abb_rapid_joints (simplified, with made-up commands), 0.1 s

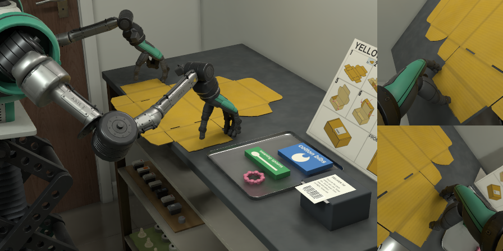R joints 43 43 -36 95 46 -78 18, 549 -241 844, -19 -5 -98, 96 20 -20, 80, tips 15 0 124, 21 94 125, 5 94 125, -12 95 122, -28 96 107. L joints 39 39 -29 97 42 -81 15, 545 238 844, -19 4 -98, -96 21 19, 80, tips 15 1 124, 24 -95 125, 7 -94 126, -10 -41 66, -22 -39 60. Torso joints 250. Base. Camera -191 -1657 1679, 37 81 -45, 90 -44 -3
T_ROB_R: MoveAbsJ [43.3,43.1,-35.8,95.2,46.1,-78.1,18.1], v10, fine, tool0;
T_ROB_R: g_MoveTo 79.8;
T_ROB_R: Set_thumb [15.4,-0.4,124.3];
T_ROB_R: Set_index [20.9,94.5,125.2];
T_ROB_R: Set_middle [4.5,94.4,124.9];
T_ROB_R: Set_ring [-12.4,95.0,121.7];
T_ROB_R: Set_little [-28.1,95.6,106.6];
T_ROB_L: MoveAbsJ [38.7,39.2,-28.9,96.5,42.4,-81.0,14.9], v10, fine, tool0;
T_ROB_L: g_MoveTo 80.2;
T_ROB_L: Set_thumb [15.0,0.7,124.1];
T_ROB_L: Set_index [23.9,-95.1,125.4];
T_ROB_L: Set_middle [6.5,-93.9,125.8];
T_ROB_L: Set_ring [-10.0,-40.6,66.1];
T_ROB_L: Set_little [-21.7,-38.6,59.9];
Set_torso [250.3];
Set_base [0.0,0.0,0.0];

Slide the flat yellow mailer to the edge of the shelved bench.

T_ROB_R: MoveAbsJ [39.2,46.6,-34.6,101.7,46.9,-79.3,20.9], v300, fine, tool0;
T_ROB_R: g_MoveTo 77.8;
T_ROB_R: Set_thumb [15.5,-0.4,124.3];
T_ROB_R: Set_index [20.9,92.6,125.4];
T_ROB_R: Set_middle [4.5,92.1,126.0];
T_ROB_R: Set_ring [-12.5,94.8,121.7];
T_ROB_R: Set_little [-28.1,95.4,106.7];
T_ROB_L: MoveAbsJ [34.1,42.3,-27.5,102.9,43.3,-82.4,17.5], v300, fine, tool0;
T_ROB_L: g_MoveTo 78.0;
T_ROB_L: Set_thumb [15.1,0.6,123.5];
T_ROB_L: Set_index [23.8,-92.7,125.9];
T_ROB_L: Set_middle [7.0,-92.7,126.1];
T_ROB_L: Set_ring [-10.1,-40.8,66.2];
T_ROB_L: Set_little [-21.5,-38.5,59.9];
Set_base [0.0,0.1,0.0];
